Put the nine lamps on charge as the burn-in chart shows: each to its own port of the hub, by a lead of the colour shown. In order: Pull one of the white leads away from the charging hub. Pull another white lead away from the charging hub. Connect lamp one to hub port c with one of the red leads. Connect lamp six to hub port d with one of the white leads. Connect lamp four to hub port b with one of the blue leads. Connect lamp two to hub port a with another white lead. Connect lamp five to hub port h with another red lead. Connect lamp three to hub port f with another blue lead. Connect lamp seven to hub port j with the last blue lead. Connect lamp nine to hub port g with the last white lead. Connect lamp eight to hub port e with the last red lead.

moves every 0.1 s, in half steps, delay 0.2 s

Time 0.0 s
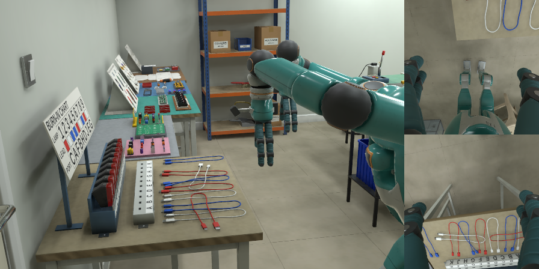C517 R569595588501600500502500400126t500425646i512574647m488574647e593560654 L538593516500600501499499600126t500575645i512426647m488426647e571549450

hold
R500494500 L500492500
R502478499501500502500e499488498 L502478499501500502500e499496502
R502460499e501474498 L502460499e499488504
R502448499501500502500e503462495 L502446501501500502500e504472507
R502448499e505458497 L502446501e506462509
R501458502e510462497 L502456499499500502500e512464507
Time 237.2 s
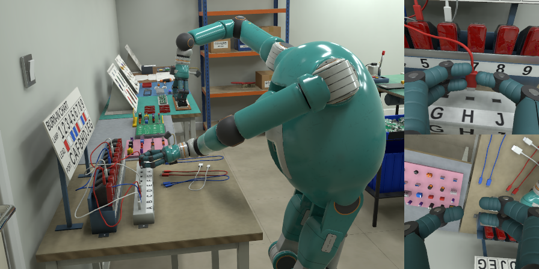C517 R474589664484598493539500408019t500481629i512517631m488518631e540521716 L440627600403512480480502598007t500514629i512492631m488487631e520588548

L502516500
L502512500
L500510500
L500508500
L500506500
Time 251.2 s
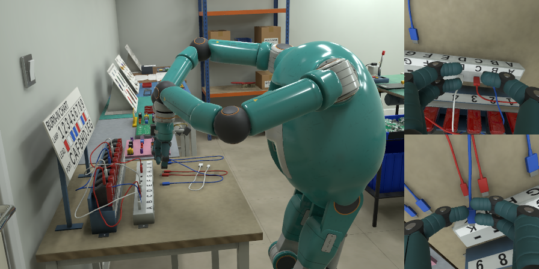C517 R462635616498600501472500404004t500488629i512507631m488511630e498539670 L466617556489599497520499402023t500520630i512481631m488480631e518570499

R496498530 L487548591
R499500510500502500500 L488542583
L492534567
L494526552500500502500
L496516530
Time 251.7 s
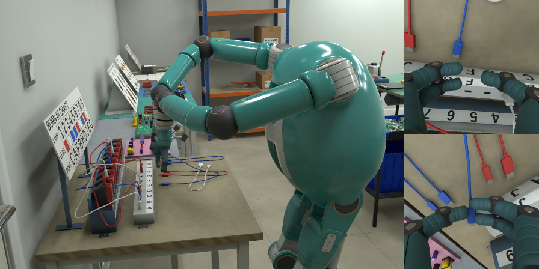C517 R460634629498600501459500409004t500488629i512507631m488511630e501538679 L462631584489599497520499402023t500520630i512481631m488480631e513575524

hold
hold
hold
L508524497502514500500
L517546496502528500500
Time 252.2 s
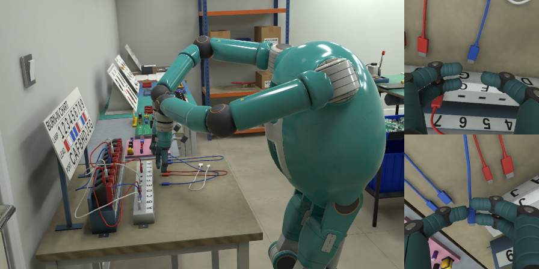C517 R460634629498600501459500409004t500488629i512507631m488511630e501538678 L461633589488599497520499402023t500520630i512481631m488480631e513576531

L519552496502530500500
L514544498502526500500
L508534499500516500500
L504524500
L500516500
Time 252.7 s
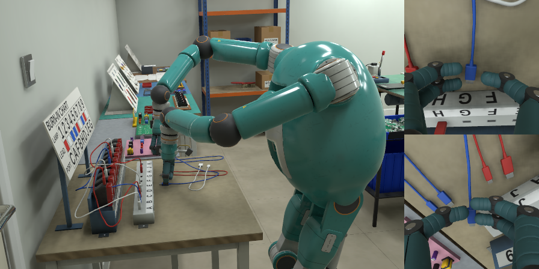C517 R460634629498600501459500409004t500488629i512507631m488511630e501538678 L465645589488599501498501400023t500520630i512481631m488480631e515582528

L500510500
hold
L500504498
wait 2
Lt500494500i500504501m500505500
L500506498
Li500504501m500505500
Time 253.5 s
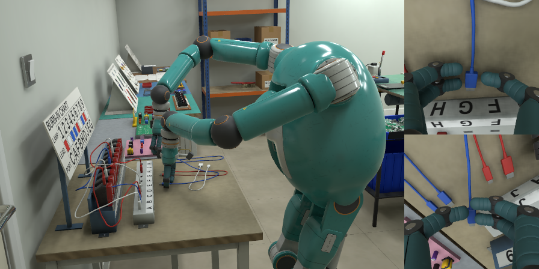C517 R460634629498600501459500409004t500488629i512507631m488511630e501538678 L465647589488599501497501400023t500520630i512481630m488480631e516583528

Lt500497500i500504501m500505500
Lt500502500i500504501m500501500
Lt500503500i500504501
Li500504501m500499499
Li500504501
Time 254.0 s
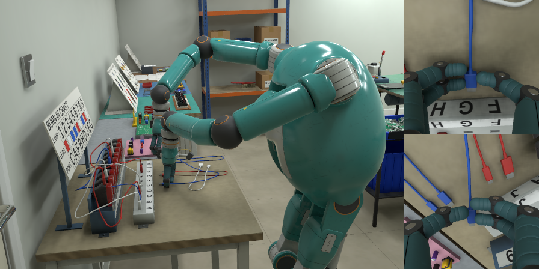C517 R460634629498600501459500409004t500488629i512507631m488511630e501538678 L465647589488599501497501400012t500515630i512486629m488485631e516584528

hold
Li500504501
hold
Li500504501
Lt500499500i500499501
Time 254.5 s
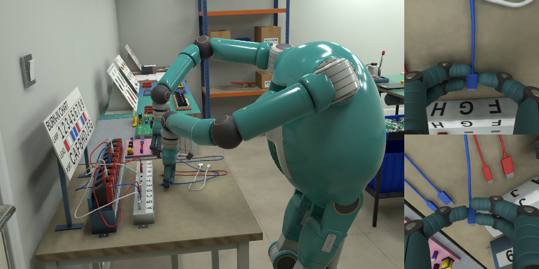C517 R460634629498600501459500409004t500488629i512507631m488511630e501538678 L465647589488599501497501400012t500517629i512491629m488485630e516584528

Lt500493497i500503498m500504498
Lt500488494i500506496m500509496
L500502498t500486492i500510495m500511495
L500494500
R498498498 L499486494500494500500
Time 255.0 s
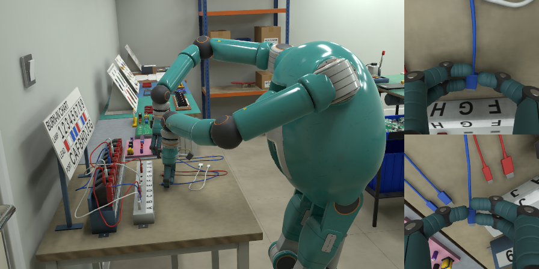C517 R460634629498600501459500409004t500488629i512507631m488511630e501538678 L465647589488599501497501400008t500515628i512493629m488486629e516584528

R496498498 L498476486500486500500t500487492i500511494m500510495
R497500496 L498470469500474500500
R495502493 L500468454500462500500t500486492i500511494m500511495
R495502491 L499470443500458500500e502490454
R495500491 L499478443500460500500e503492456
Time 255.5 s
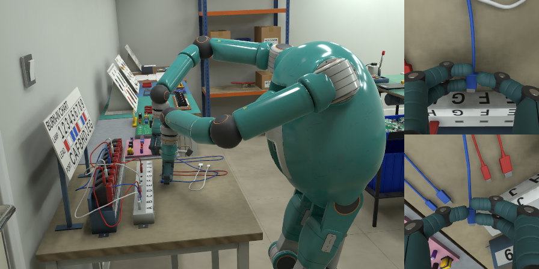C517 R459634628498600501459500409004t500488629i512507631m488511630e501538678 L465643585488599499508500400007t500514629i512493630m488487630e516582525

R493500489 L501486444500464500500e507498459
R494500487 L501492444500466500500
R494500483 L501494444500466500500
R494500481500498500500 L501494442500466500500
R493498479500496500500 L501496440498468498500
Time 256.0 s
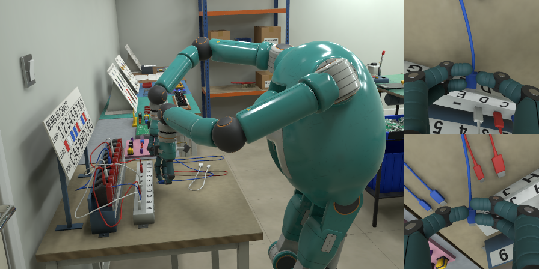C517 R457634626498600501459500409004t500488629i512507631m488511630e500539675 L465637571488599496541501409007t500514629i512493630m488487630e517581513

R493498477 L501496442498470498500
R495498473500496500500 L501496442500472500500
R497498473500496500500 L503496442500476500500
R500496470500496500500 L503494442500482500500
R500496468500496500500e493496475 L505494446500486500500
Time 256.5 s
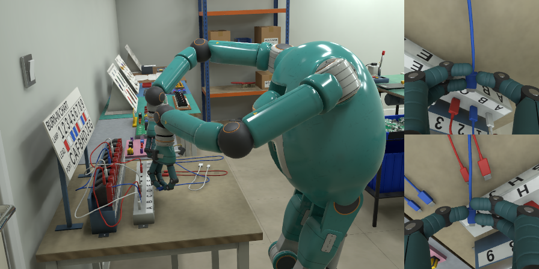C517 R456634620498600501461500408004t500488629i512507631m488511630e498540670 L465636555491599492567500426007t500514629i512493630m488487630e521582502

R502490466500494500500e495492475 L506486448
R505482462500492500500e497490477 L508478451
R509464457500488502500e499480478 L508462455500506500500
R516448450500484500500e501472476 L511450457498512498500
R519432442500482500500e501464472 L513434459498518498500
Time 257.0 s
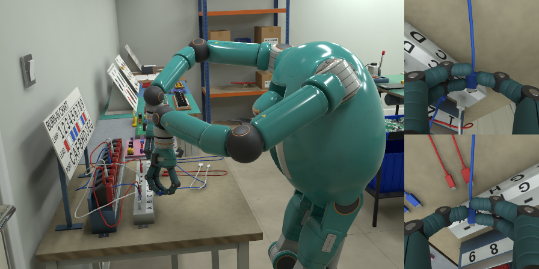C517 R456631610498600501466500406004t500488629i512507631m488511630e496539664 L466632538491599491576501435007t500514629i512493630m488487630e526580492

R522428436500480500500e502464466 L515428462500520500500
R527422425500478498500e503464456 L521422460500526500500e518450456
R535410410500474498500e507458444 L527408461500534498500e522426450
R543406399500470500500e510458435 L535404464500540498500e526422451
R545406395500468500500e513460429 L536402468500542498500e532418454
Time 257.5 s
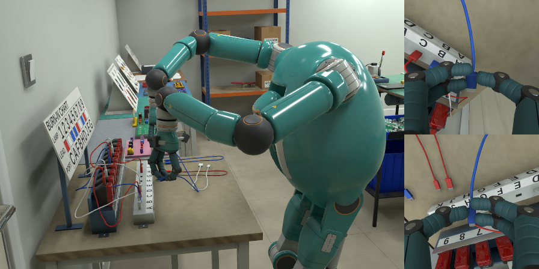C517 R460615596498600501482500402004t500488629i512507631m488511630e497529655 L470617528490599492566501424007t500514629i512493630m488487630e530570480

R542416406500472500500e515466431 L534412472500538498500e529430463
R535430426500478500500e515474441 L527428479500532498500e525448475
R524454451500486500500e511484461 L518452488500522498500e518464484
R509480479500494500500e506492483 L507478495
hold
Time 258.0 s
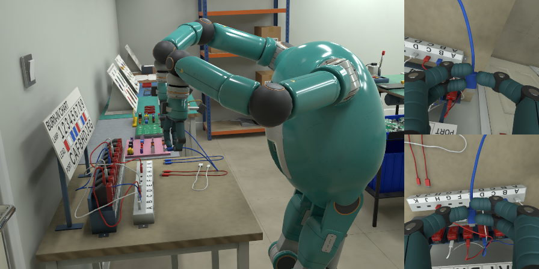C517 R472589568498600500510501401004t500488629i512507631m488511630e500519637 L480590519488599496531500405007t500514629i512493630m488487630e537551469

L498500502500500500500
hold
hold
hold
hold
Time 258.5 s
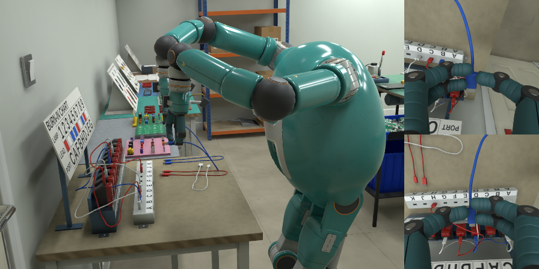C517 R473587565498600500513501401004t500488629i512507631m488511630e501518635 L480587518488599497527500404007t500514629i512493630m488487630e538548468

hold
hold
hold
hold
hold
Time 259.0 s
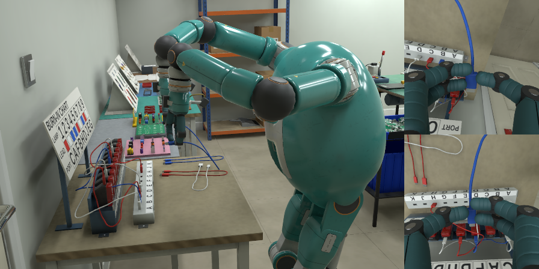C517 R473587565498600500513501401004t500488629i512507631m488511630e501518635 L480587518488599497527500404007t500514629i512493630m488487630e538548468

R500500496499474506500 L501500494495526505500
R501500494500448514500 L499500490491554511500
R501502492503434521500 L500502486484570514500
R501502490509426525500e504488502 L500504484480578516500
R499504488512420530500e506484499 L496504483474584517500
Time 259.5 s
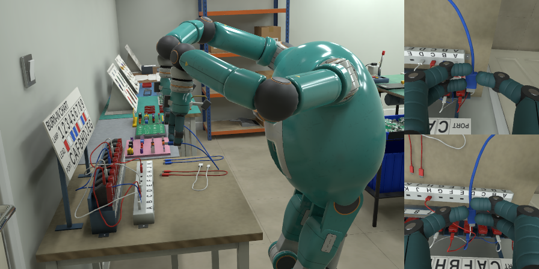C517 R473587565493600499532501405004t500488629i512507631m488511631e501518636 L480587517483598496508497400007t500514629i512493630m488487630e540548467

R498504488516414532500e506486501 L496504483467590520500
R496504487524412535500e508486497 L496504483461590519500
R496506487530412538500e509486491 L496506481457588519500
R496506485533416540500t500514491i500488493e510482483 L494506483453586520500
R494506485539420543500 L494508483449580520500
